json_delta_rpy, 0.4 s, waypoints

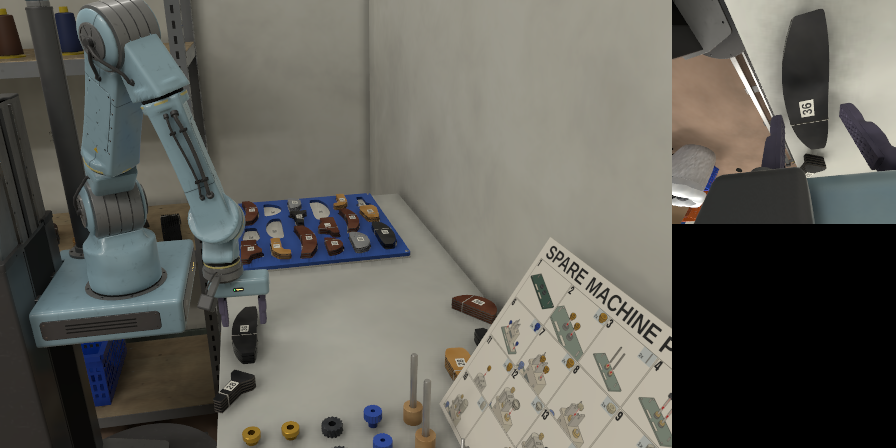R 281 -234 825, 0 0 -100, 100 -5 0, 56. Base. Camera 351 -1164 1367, 13 92 -37, 99 -15 -3

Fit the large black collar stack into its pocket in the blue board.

{"arm": {"position": {"x": 1.5, "y": -0.5, "z": -19.8}, "rotation": {"roll": -0.1, "pitch": 0.0, "yaw": 0.0}}}
